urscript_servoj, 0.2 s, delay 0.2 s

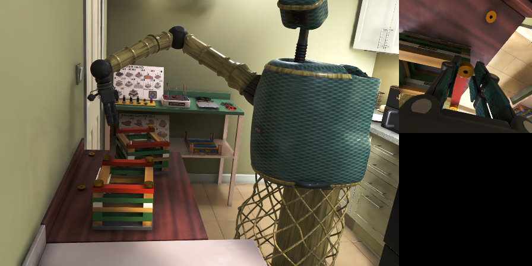R joints 130 50 38 96 121 81 31, 714 -408 189, -23 2 -97, -5 -100 -1, 27. Torso joints 674. Base. Camera 990 1165 626, -40 -87 -29, -92 39 9
servoj([2.2744, 0.8806, 0.6553, 1.6753, 2.1153, 1.4168, 0.5360])
rq_move(194)
set_torso([0.674])
set_base([0.000, 0.000, 0.0000])

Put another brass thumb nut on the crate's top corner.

servoj([2.3420, 0.9331, 0.6351, 1.7796, 2.0884, 1.4273, 0.5666])
rq_move(255)
set_base([0.000, 0.000, -0.0003])
